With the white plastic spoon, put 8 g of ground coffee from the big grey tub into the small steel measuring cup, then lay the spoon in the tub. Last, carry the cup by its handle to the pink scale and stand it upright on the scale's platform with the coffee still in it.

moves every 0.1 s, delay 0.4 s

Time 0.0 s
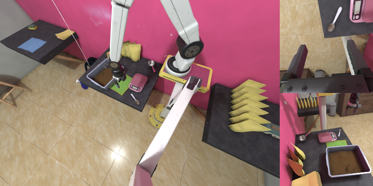C563 R466634335500600500544500590068

hold
R500501500500499500500
R500503501501496500500
R501506502502491501500
R501509503503487502500
R502512504503483502500
R502513504503481502500
R502513504502481501500
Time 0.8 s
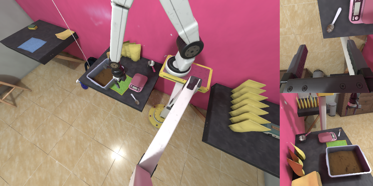C563 R466634335500600501540499592068

R502513504502481501500
R501513504501481501500
R502513504501481501500
R502513504500481501500
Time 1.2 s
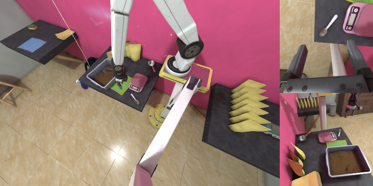C563 R467639337496600505516496599068

R502513504500481501500
R502514504500481500500
R502513503499481500500
R502513503499481500500
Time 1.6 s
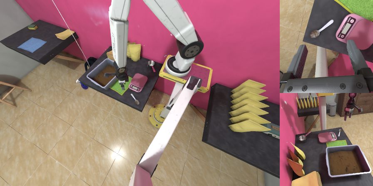C563 R467645338494600505488494599068

R502513503498481500500
R502513503498481500500
R502513503498481500500
R502513504498481499500
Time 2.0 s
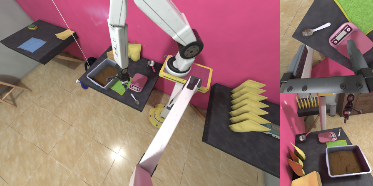C563 R468651340492600502461495592068

R503513504498481499500
R503513503498481499500
R502513503497481499500
R502513503497481499500
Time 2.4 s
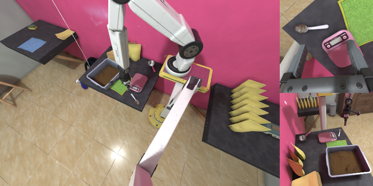C563 R469657341493600497437498577068

R503513503497481500500
R502513503497481500500
R503514503497481500500
R503513503497481500500
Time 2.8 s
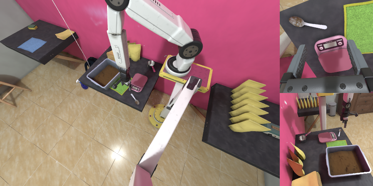C563 R470662343495600492418501557068

R503513504498481500500
R502513504497481500500
R502513503497481500500
R503513503497482500500
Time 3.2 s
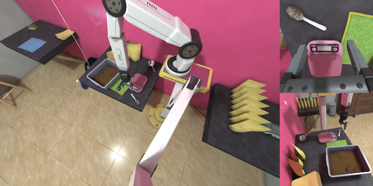C563 R472668344499599486405503531068

R504513503497482500500
R503513503497481501500
R503513504497481501500
R503513504496481500500
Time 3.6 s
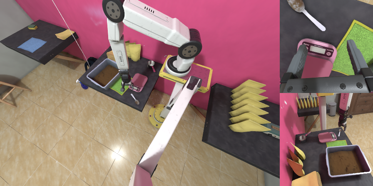C563 R473674345504598482400504501068

R503513503496481500500
R503513503497482500500
R503512504497483500500
R502510503497486500500
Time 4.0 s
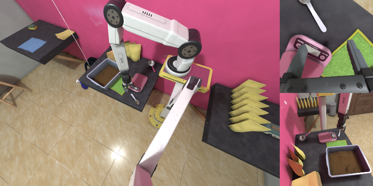C563 R474679347508598479403503476068

R502507502498490500500
R501503501499494501500
R501501500
R500500500500500500500
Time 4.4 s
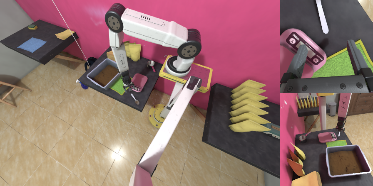C563 R475685348514596477414501450068

hold
hold
R502503496499500499466
R505508491497500498500
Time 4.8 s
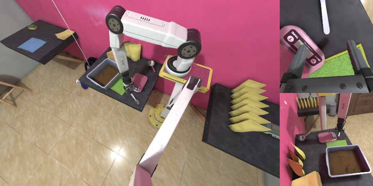C563 R476686348515596477416500445068

R510514484494500496500
R513520478492500495500
R515523476491500494500
R513523479492500495500
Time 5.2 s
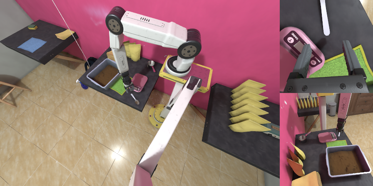C563 R476687347516596476416500445043

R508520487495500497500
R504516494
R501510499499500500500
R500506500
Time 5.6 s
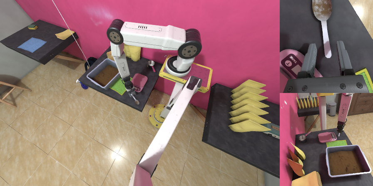C563 R482695338523591465416500445034

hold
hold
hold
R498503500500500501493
